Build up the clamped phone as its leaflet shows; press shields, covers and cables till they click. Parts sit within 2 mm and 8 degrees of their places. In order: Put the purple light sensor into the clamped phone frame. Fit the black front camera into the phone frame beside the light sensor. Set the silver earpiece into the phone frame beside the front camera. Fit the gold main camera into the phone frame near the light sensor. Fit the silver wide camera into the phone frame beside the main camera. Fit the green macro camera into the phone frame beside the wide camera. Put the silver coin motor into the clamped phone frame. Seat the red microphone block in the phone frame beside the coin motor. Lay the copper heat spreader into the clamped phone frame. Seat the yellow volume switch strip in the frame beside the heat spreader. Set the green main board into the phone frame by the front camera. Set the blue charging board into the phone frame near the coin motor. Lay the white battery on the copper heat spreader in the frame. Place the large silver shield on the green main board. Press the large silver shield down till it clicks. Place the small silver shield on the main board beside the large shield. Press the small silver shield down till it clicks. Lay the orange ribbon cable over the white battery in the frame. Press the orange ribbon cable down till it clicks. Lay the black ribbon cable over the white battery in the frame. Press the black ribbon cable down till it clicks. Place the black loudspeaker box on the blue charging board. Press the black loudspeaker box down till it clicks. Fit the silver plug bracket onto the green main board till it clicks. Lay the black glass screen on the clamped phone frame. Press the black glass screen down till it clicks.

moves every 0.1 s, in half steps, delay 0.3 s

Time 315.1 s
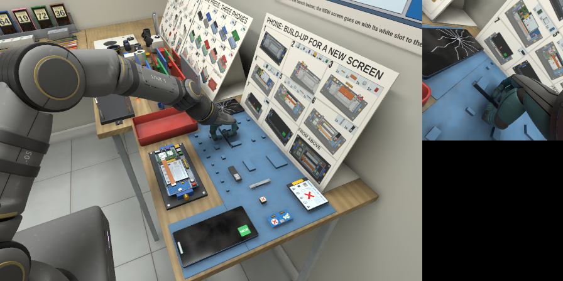C542 R504627394500600500593500535006t514526590i515552591m505537562e441539328

Ri500495500
Rt500503500
Rt500503501i500496500
Rt500504500
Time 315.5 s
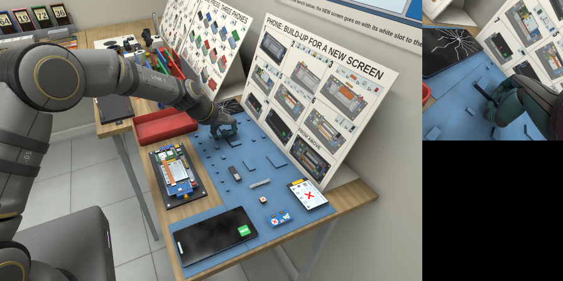C542 R504627394500600500593500535000t514531590i515547592m505537562e441539328

Rt500499500i500499500
Rt501501498i501498498m500500498
Rm500500497
Rt501503499i501497498
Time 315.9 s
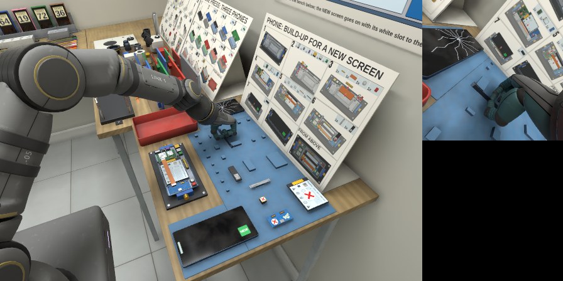C542 R504627394500600500593500535000t514533591i516543592m505537562e441539328

Rm500500497
R500498496
R498496497t500502499m500500498
R495496496499500503500
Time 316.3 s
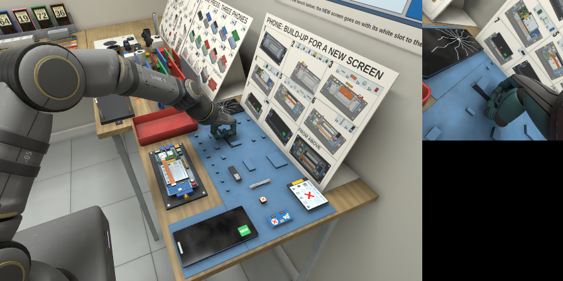C542 R504627394500600500593500535000t515533590i517543591m505537560e441539328

R495496496494500513500
R494496494488502529500
R494496494481502544500
R491496494475500554500
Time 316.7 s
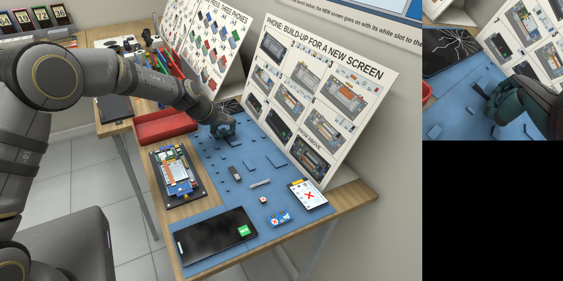C542 R503627393498600499593502535000t515533590i517543591m506537558e441538327

R491496494481498551500
R494498494486498538500
hold
R499502498497500507500
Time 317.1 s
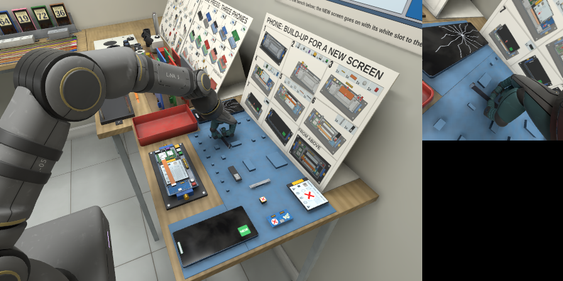C542 R501626392471595487589532533000t515533590i517543591m506537557e453544325

hold
hold
hold
hold
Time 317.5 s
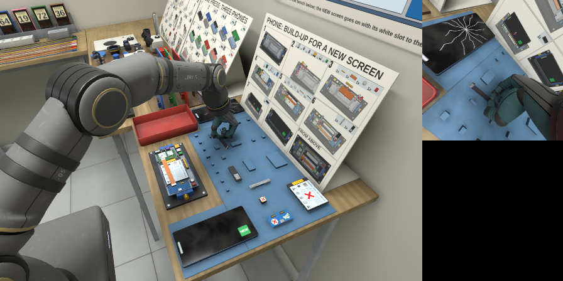C542 R500626392463592484586540532000t515533590i517543591m506537557e456547326

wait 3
R500502500
hold
R500504500
hold
hold
Rt500501500i500499500
R499502498t500501500i500501500
Rt500499500
Rt500498500i500502500
